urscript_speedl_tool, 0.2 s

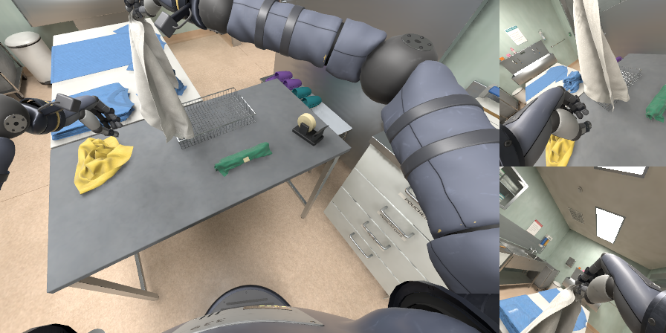R -251 169 544, -71 58 40, -49 -82 31, 0, tips 14 38 125, 21 50 126, 2 49 126, -13 47 122, -27 49 109. L -353 389 401, 23 95 20, 10 18 -98, 12, tips 15 -34 124, 21 -60 126, 4 -60 125, -13 -61 121, -27 -63 109. Base. Head -6 54. Camera 1531, 0 81 58, 100 0 0

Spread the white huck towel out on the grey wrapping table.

speedl(in_tool([0.000, 0.000, 0.000, 0.00, 0.00, 0.00]), a=5) # right
rq_move(255) # right
set_thumb([0.000, 0.000, 0.000]) # right
set_index([0.000, 0.000, 0.000]) # right
set_middle([0.000, 0.000, 0.000]) # right
set_ring([0.000, 0.000, 0.000]) # right
set_little([0.000, 0.000, 0.000]) # right
speedl(in_tool([-0.005, 0.001, 0.000, 0.00, 0.00, 0.00]), a=5) # left
rq_move(222) # left
set_thumb([0.000, 0.000, 0.000]) # left
set_index([0.000, 0.000, 0.000]) # left
set_middle([0.000, 0.000, 0.000]) # left
set_ring([0.000, 0.000, 0.000]) # left
set_little([0.000, 0.000, 0.000]) # left
set_base([0.075, 0.004, 0.61])
set_head([0.00, 0.00])
